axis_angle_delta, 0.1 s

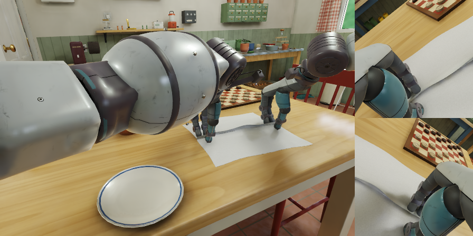R 609 -370 21, 1 1 -100, 99 -13 1, 21, tips 21 33 153, 29 74 155, 6 74 154. L 642 -128 21, 0 -1 -100, -99 13 0, 19, tips 21 -36 153, 30 -74 155, 6 -75 155. Camera 171 171 302, 85 -37 -38, -42 -91 -4

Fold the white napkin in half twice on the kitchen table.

right position: 0.0 -0.1 -0.5; rotation: -0.95 0.08 -0.30 0.1; gripper: 1.1; thumb: 0.0 0.6 0.0; index: 0.0 -0.6 0.0; middle: 0.0 -0.5 0.0
left position: -0.1 0.1 -0.5; rotation: 0.98 0.18 -0.06 0.2; gripper: 0.9; thumb: 0.0 -0.5 0.0; index: 0.0 0.8 0.0; middle: 0.0 0.5 0.0
